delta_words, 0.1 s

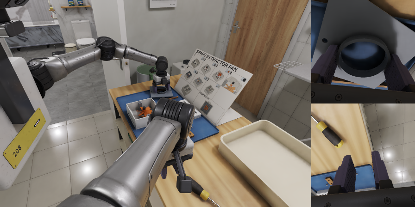R 38 399 273, 0 100 0, -94 0 -35, 29. L 39 558 962, 0 100 1, 91 0 43, 78. Base. Camera 598, 0 57 82, 100 -1 0

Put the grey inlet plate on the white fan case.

R right 0 tipaway 0 L left 5 up 34 near 12 cw 6 tipright 1 close 8
